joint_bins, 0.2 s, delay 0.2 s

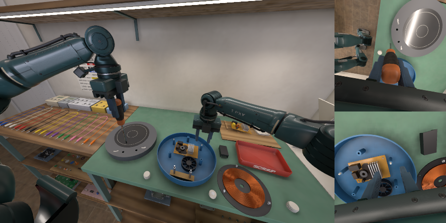R joints 91 4 -93 61 -87 88 52, 541 11 97, 0 0 -100, 9 -100 0, 43. L joints 124 67 -95 111 113 -110 144, 369 310 286, 0 0 -100, 99 11 0, 29. Torso joints 335. Base. Camera 114 32 487, 80 30 -51, 35 -94 0

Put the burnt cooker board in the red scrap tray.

128 126 128 127 128 128 129 100 128 128 128 128 128 128 128 0 128 128 128 128
